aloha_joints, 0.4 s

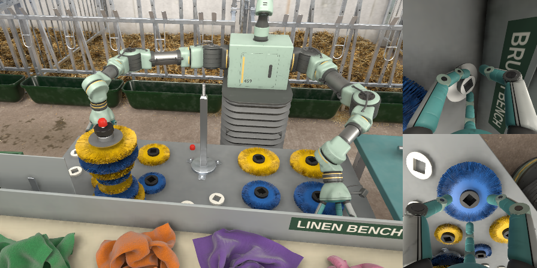R joints 99 77 -99 73 -123 109 38, 427 -619 73, 0 0 -100, -23 97 0, 74, tips 0 -45 147, 39 22 147, -39 22 147. L joints 84 29 -101 70 -152 61 81, 763 241 26, 71 12 -70, 55 52 65, 47, tips 0 29 147, 7 -4 147, -50 -29 149. Torso joints 196. Base. Camera 1411 -114 807, -82 -9 -57, -11 99 0
[1.473, 0.512, -1.764, 1.228, -2.645, 1.060, 1.411, 0.33, 0.000, 0.029, 0.147, 0.007, -0.004, 0.147, -0.050, -0.029, 0.149, 1.721, 1.351, -1.733, 1.282, -2.147, 1.897, 0.660, 0.52, 0.000, -0.045, 0.147, 0.039, 0.022, 0.147, -0.039, 0.022, 0.147, 0.196, 0.000, 0.000, 0.000]

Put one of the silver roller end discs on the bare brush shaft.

[1.474, 0.512, -1.764, 1.228, -2.645, 1.060, 1.411, 0.21, 0.000, 0.029, 0.146, 0.007, -0.004, 0.147, -0.039, -0.023, 0.150, 1.721, 1.351, -1.733, 1.282, -2.147, 1.897, 0.660, 0.52, 0.000, -0.045, 0.147, 0.039, 0.022, 0.147, -0.039, 0.022, 0.147, 0.196, 0.000, 0.000, 0.000]
